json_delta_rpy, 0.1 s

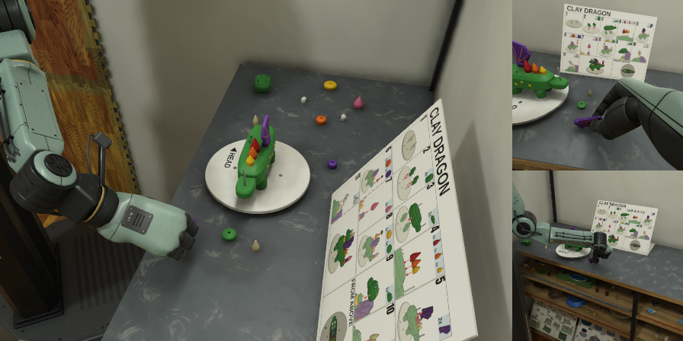R 301 -452 57, 33 33 -88, 72 -70 0, 0, tips 18 46 148, 22 66 150, 8 53 79, -13 50 70. Base. Camera 251 -992 715, 24 68 -69, 94 -34 -1

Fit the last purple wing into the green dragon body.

{"arm": {"position": {"x": 1.2, "y": 2.5, "z": 1.5}, "rotation": {"roll": -4.8, "pitch": 3.5, "yaw": 0.0}, "middle": {"middle_x": 0.0, "middle_y": 1.1, "middle_z": -0.9}, "ring": {"ring_x": 0.0, "ring_y": 0.8, "ring_z": -1.5}}}
